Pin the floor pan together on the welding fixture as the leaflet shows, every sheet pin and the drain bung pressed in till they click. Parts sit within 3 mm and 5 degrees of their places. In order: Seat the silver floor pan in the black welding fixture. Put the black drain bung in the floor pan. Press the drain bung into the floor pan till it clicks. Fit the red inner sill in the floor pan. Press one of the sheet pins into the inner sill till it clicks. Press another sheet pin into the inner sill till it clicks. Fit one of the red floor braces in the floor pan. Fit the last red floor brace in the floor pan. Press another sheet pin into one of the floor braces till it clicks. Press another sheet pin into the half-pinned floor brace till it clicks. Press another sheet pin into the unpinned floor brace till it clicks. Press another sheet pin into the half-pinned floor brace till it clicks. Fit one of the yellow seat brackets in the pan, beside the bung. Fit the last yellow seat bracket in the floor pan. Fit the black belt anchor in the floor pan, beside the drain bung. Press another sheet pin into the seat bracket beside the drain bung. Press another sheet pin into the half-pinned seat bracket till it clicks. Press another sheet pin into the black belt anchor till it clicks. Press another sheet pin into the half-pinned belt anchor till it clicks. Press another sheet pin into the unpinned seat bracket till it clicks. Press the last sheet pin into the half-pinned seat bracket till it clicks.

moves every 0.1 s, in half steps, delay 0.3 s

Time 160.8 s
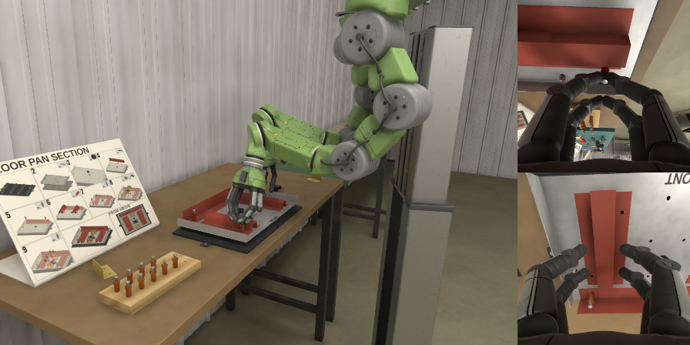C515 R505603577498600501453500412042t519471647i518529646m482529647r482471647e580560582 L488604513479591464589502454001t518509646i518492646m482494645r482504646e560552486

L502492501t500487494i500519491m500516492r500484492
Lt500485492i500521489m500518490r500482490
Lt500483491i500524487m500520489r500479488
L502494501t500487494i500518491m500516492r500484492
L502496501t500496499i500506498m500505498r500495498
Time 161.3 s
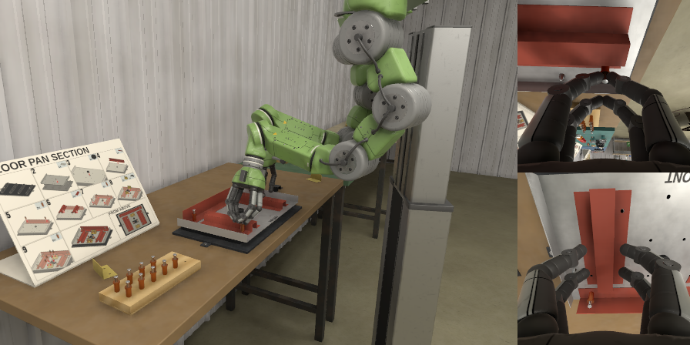C515 R505603577498600501453500412042t519471647i518529646m482529647r482471647e580560582 L488604513479591463588501453002t519510647i518492647m482494646r482505646e560552486

L502498501t500501500i500499500m500499500r500501500
Lt500501500i500498500m500499500r500501500
Lt500501500i500498500m500498500r500502500
Lt500502499i500498499r500502499
Lt500504499i500495500m500496500r500506500
Lm500495500r500507500
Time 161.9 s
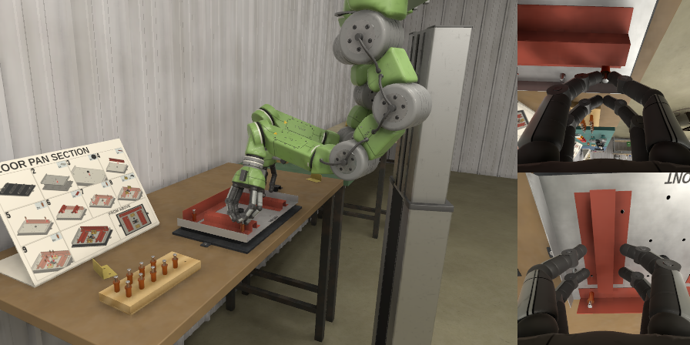C515 R505603577498600501453500412042t519471647i518529646m482529647r482471647e580560582 L488604513479591463588502453007t519513648i518490647m482492646r482507646e560552486

Lt500501500i500497500
Lt500499500
L503502497m500498501
hold
hold
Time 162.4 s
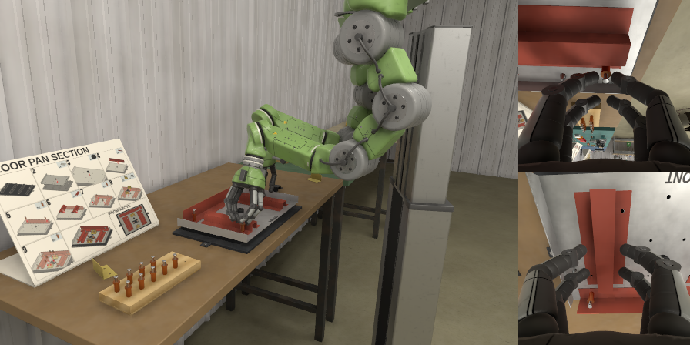C515 R505603577498600501453500412042t519471647i518529646m482529647r482471647e580560582 L488604513479591463588502453014t519516647i518486647m482487646r482513646e560552486

hold
R492476507500504500500 L496476494
R481454518500508500500 L487458481i500499500m500499500r500501501
R458462542499516497500 L466466454
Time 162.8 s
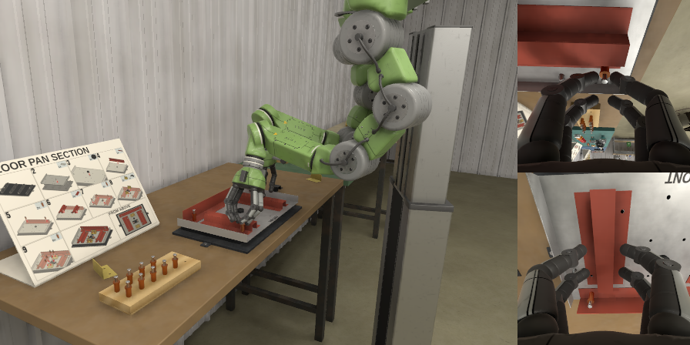C515 R505603577498600501453500412042t519471647i518529646m482529647r482471647e580560582 L488604513479591463588502453013t519515647i518486647m482485647r482514646e560552486

R438480566499524497500 L449486430498502499500r500501500
R433488583500528500500 L439496419
R440488591500530500500 L438498416500502500500
R455490598500532500500 L438498416500502500500
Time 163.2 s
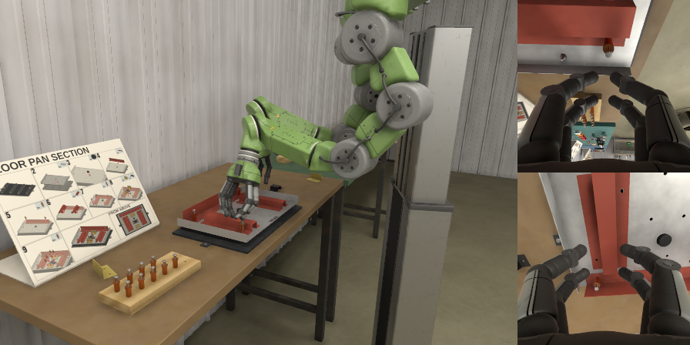C515 R498596584499600500445500416042t519471647i518529646m482529647r482471647e574558581 L483598506479591464588502453014t519515647i518485647m482485647r482515647e559551486

R469488605502532501500 L439498417497502501500
R485488608502530501500 L442498416497504501500
R497490607502530501500e472486538 L440498415
R506492591502524501500e480488533 L438498416
